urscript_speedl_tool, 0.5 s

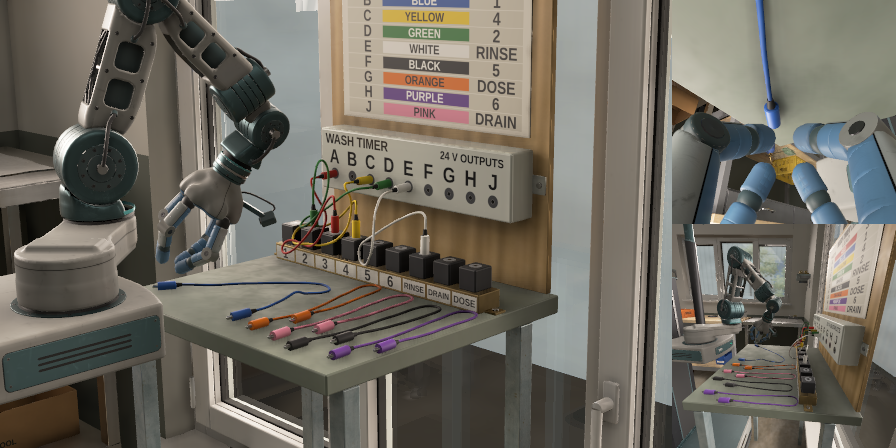R -274 464 1767, -57 82 -6, -48 -39 -79, 27, tips 0 -23 157, 24 0 157, 0 23 157, -23 0 158. Base. Camera 523, -1 23 97, 100 2 0

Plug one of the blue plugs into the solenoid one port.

speedl(in_tool([-0.026, 0.004, 0.021, -0.03, -0.07, 0.09]), a=5)
rq_move(211)
set_thumb([0.000, 0.000, 0.000])
set_index([0.000, 0.000, 0.000])
set_middle([0.000, 0.000, 0.000])
set_ring([0.000, 0.000, 0.000])
set_base([0.000, 0.000, 0.000])
